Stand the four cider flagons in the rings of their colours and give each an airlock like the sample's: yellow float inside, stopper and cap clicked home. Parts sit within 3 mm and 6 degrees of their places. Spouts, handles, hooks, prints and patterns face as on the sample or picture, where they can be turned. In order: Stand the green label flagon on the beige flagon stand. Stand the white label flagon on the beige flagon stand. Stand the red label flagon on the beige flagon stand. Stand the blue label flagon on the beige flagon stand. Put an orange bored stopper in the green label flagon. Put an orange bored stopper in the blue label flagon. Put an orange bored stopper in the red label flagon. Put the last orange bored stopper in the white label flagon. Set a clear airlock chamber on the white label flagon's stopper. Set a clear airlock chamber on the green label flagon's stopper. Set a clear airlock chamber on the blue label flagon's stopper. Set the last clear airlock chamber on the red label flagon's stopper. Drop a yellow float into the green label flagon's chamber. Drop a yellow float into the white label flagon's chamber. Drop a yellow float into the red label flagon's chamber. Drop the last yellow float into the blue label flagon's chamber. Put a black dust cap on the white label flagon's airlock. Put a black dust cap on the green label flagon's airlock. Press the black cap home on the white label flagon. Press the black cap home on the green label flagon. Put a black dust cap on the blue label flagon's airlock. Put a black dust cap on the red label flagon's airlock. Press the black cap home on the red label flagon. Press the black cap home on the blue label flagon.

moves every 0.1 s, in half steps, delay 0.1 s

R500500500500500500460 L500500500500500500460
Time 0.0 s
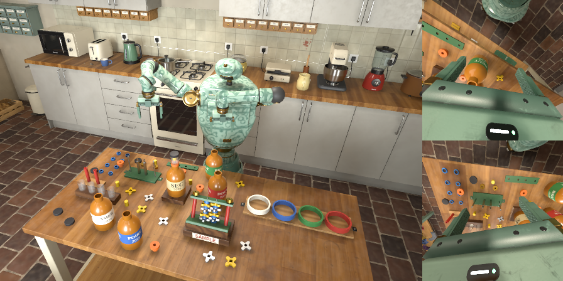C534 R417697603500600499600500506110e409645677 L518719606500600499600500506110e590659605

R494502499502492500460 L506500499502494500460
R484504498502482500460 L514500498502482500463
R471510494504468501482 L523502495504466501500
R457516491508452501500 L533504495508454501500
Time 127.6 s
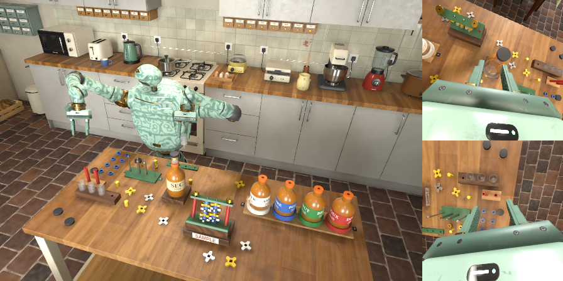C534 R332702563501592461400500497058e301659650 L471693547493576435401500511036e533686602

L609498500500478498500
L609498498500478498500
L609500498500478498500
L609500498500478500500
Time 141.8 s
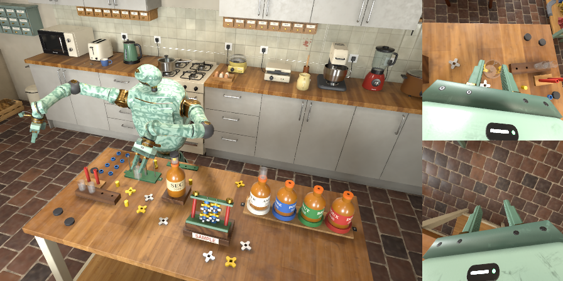C534 R238739605463592489472500596048e281684680 L416718512466576445415500552036e497697574

L598460478500480500500
L598458480500480500500
L596458480500478498500
L596458480500478498500
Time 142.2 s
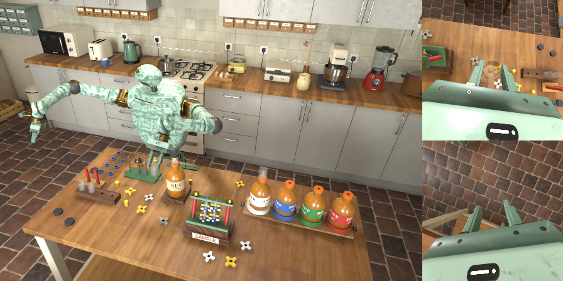C534 R238739605463592489472500596048e281684680 L438709508475576441408499538036e508693579

L596458480500480500500
L598458480500480500500
L598460480500478498500
L598458480500478498500
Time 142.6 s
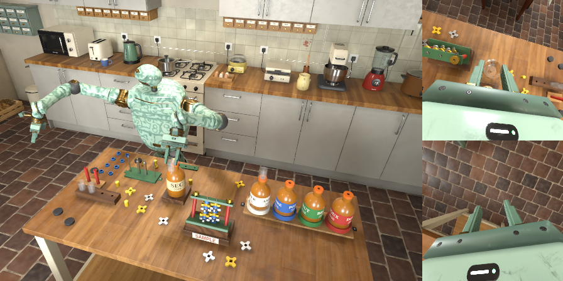C534 R238739605463592489472500596048e281684680 L459700503484577438403499523036e515689584

L598458480498480500500
L596458480498480500500
L590460481500480500500
L573468487500484498500
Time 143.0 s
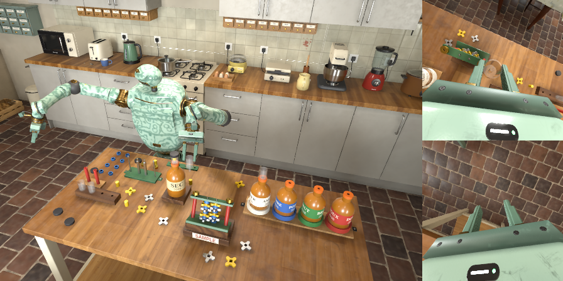C534 R238739605463592489472500596048e281684680 L481691499494577436400499508036e518685587

L552476490498488498500
L531486495498492500500
L512494498500496500500
hold
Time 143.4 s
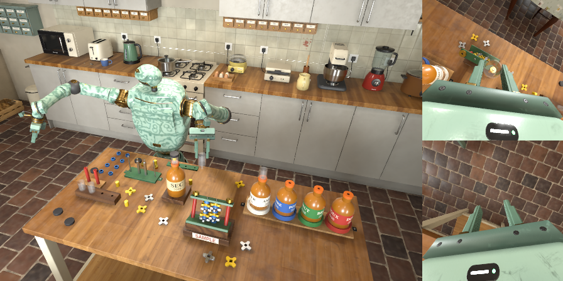C534 R238739605463592489472500596048e281684680 L493686497500577436400499499036e518683588

L500498502
hold
hold
B500501501
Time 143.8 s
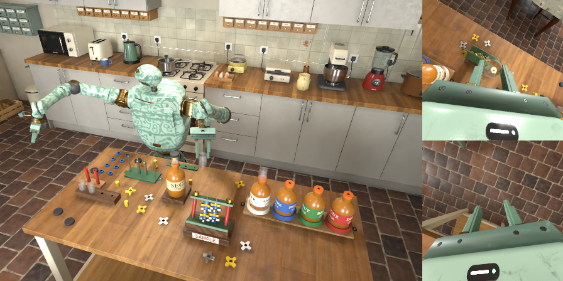C534 R238739605463592489472500596048e281684680 L493686497501577436400499498036e518682588

B500508504
B501520511
B502534518
B502545524
